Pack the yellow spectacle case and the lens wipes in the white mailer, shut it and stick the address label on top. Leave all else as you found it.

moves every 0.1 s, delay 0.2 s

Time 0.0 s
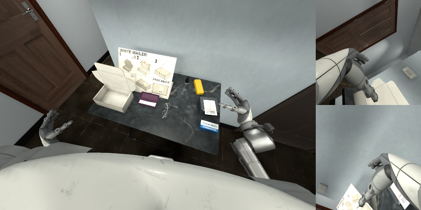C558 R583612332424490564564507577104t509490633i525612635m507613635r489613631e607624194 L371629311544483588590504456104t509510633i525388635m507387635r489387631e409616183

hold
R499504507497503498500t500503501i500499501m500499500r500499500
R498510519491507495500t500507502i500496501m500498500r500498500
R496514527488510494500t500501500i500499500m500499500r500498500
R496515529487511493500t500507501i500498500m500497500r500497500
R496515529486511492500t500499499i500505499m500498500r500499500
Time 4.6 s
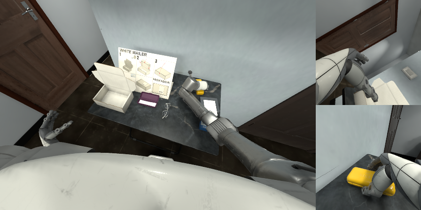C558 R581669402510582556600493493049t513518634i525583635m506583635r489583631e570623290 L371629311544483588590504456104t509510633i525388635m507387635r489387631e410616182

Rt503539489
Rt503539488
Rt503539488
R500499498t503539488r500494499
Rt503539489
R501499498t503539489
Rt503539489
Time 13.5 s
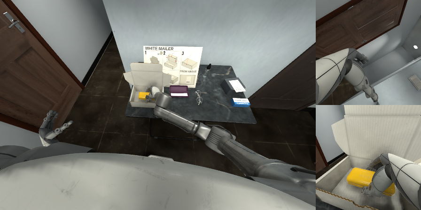C558 R477667374446583516510487599049t513517634i525582635m506582635r490582631e568629281 L372629311544483588590504456104t509510633i525388635m507387635r489387631e410616182

Ri500501500r500501500
Rt500501500i500501500m500501500r500501500
Rt500499500i500502500m500502500r500502500
Rt499496500i500506500m500506500r500505500
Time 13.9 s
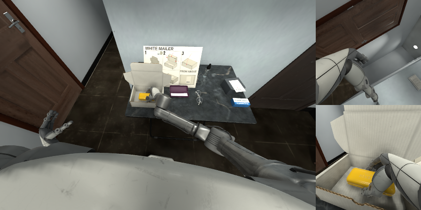C558 R478668374446583516510487599053t513514634i526584635m507584635r490584631e568630281 L372629311544483588590504456104t509510633i525388635m507387635r489387631e410616182

Rt499493499i499508500m500508500r500508500
Ri499509500m500509500r499509500
Rt499497500i499505500
Ri500501500m500502500r499502500
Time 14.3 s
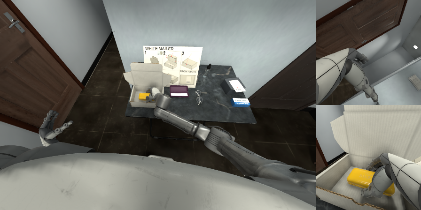C558 R478668374446583516510487599066t512509634i525591636m507591635r490591631e568630281 L372629311544483588590504456104t509510633i525388635m507387635r489387631e410616182

Rm500499500
R502497498504503499500t500501500
R504495497510508497500e489512482
R505494496513511496500e484515476
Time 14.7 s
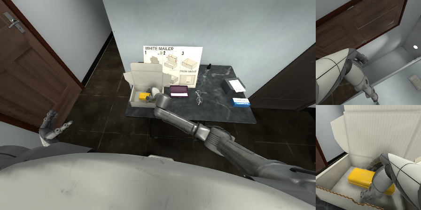C558 R478668374446583517510486599071t512507634i525594636m507594635r488594631e567630280 L372629311544483588590504456104t509510633i525388635m507387635r489387631e410616182

R505494496514512496500e481514475
R504495498514511495500
R502495500515510493500
R501494504515509492500
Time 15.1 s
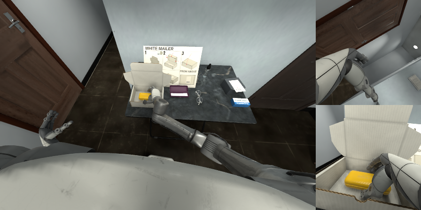C558 R480665374456581539523468592070t512508634i525594636m507594636r488594631e561636271 L372629311544483588590504456104t509510633i525388635m507387635r489387631e410616182

R500494505515508492500
R499491504514507494500
R500488502513505495500
R501479495508501495500
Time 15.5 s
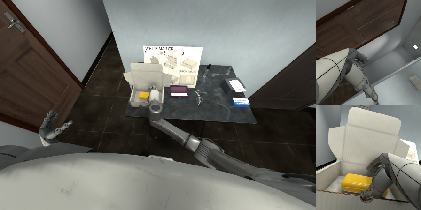C558 R481663376471574560529447580070t512508634i525594636m507594636r488594631e554637269 L372629311544483588590503456104t509510633i525388635m507387635r489387631e410616182

R503471487503497496500e511502495
R505462481499492496500e522503494
R508457478498487494500e531501497
R510455477497485492500e536497503
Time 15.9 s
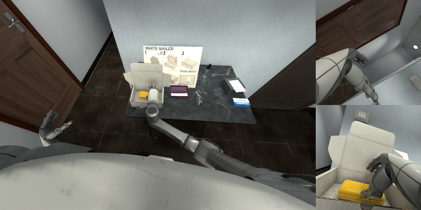C558 R482653374475570567525438574070t512508634i525594636m507594636r488594631e559637268 L372629311544483588590504456104t509510633i525388635m507387635r489387631e410616182

R510455477497484492500e537491511
R506467482498488494500
R503485491
hold
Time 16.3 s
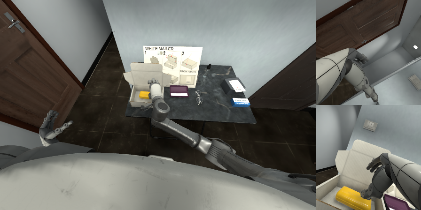C558 R485635364469576558502440580070t512508634i525594636m507594636r488594631e573635270 L372629311544483588590504456104t509510633i525388635m507387635r489387631e410616182

R500499500500500500500
hold
hold
Rt499497500i500505499m500501499
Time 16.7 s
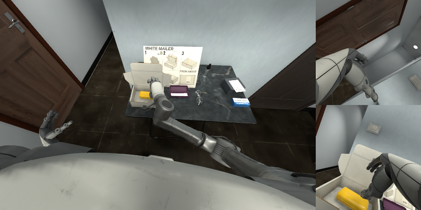C558 R485633363469576557499440580070t512508634i525594636m507594636r488594631e573635271 L371629311544483588590503456104t509510633i525388635m507387635r489387631e410616182

Rt497484499i500519494m500512497r500506499
Rt495468493i500532488m500529491r500517496
Rt495461483i500537481m500536485r500537486
Rt497470483i500525486m500530484r501537483
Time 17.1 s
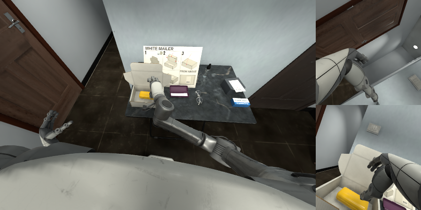C558 R485633363469576557499440580104t509491633i525614630m507608632r488602630e573635271 L372629311544483588590504456104t509510633i525388635m507387635r489387631e410616182

Rt498483487i500516488
Ri500507494m500511492r500510492
Rr500507494
R502499499i500500501m499500500r499500500
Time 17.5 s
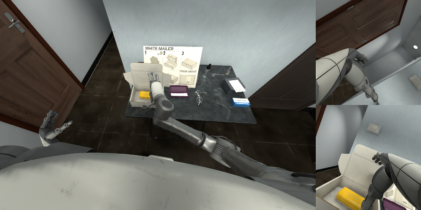C558 R485633363469576557499440580104t506461615i525642612m507639615r489639613e573635271 L372629311544483588590504456104t509510633i525388635m507387635r489387631e410616182

R517501498500497497500t500502502i500495505m499494506r500494506
R539503496501493493500t501506504i500492508m500490509r500490509e547488499
R554504496502490491500t501508508i500490509m500490510r500489509e565480498
R558504496501489490500t501511509i500490509m500489509r500495504e568475496
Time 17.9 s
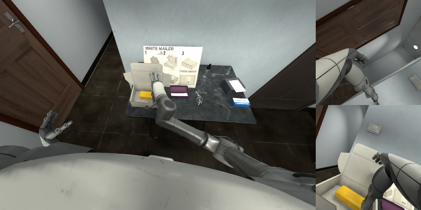C558 R493634363471578556492440580104t506463617i525638617m506636619r489635616e583633270 L372629311544483588590503456104t509510633i525388635m507387635r489387631e410616182

R557504495501489490500i500494505m500495504r500495504e564470493
R555503495501490490500i500494505m500495503r500496503e561466491
R556503495501490490500t500502501i500495503m500498501r500496503e558462489
R556504496501490490500e553460487
